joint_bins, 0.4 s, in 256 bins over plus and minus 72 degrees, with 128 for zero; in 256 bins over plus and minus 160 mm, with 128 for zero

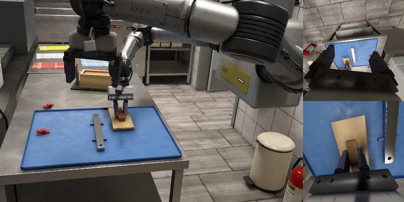R joints 83 47 -102 113 -93 58 -26, 463 -152 890, 1 33 -94, 100 0 1, 23. L joints 119 39 -109 80 112 -93 110, 592 269 1179, 1 -2 -100, 95 -31 1, 94. Torso joints 319. Base. Camera 633 960 1415, -23 -89 -39, -97 23 6

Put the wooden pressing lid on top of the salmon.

132 133 131 131 131 132 133 2 128 128 128 128 128 128 128 255 128 128 128 128
